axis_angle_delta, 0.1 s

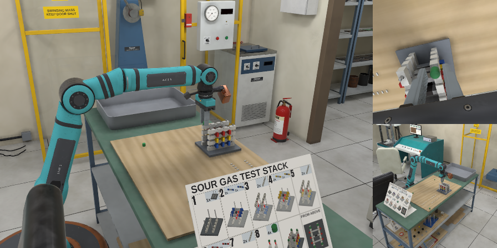R 556 553 145, 0 0 -100, -75 66 0, 26. Base. Camera 1065 -829 758, -37 84 -39, 92 40 1

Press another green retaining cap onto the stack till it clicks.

position: 0.0 0.0 0.5
base: 0.0 0.0 0.0
